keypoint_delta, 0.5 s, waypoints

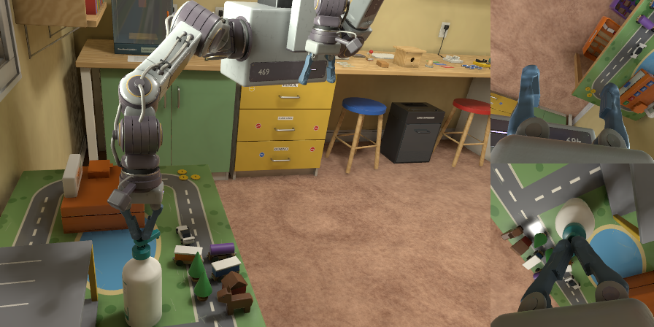R -147 441 581, 2 99 -15, -99 0 -11, 0. L 200 238 977, 0 100 0, -88 0 -47, 72. Base. Camera 650, 4 45 89, 100 -9 0

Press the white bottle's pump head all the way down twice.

R501513504500501502500501502 L501500501499501501499500501 B500500500
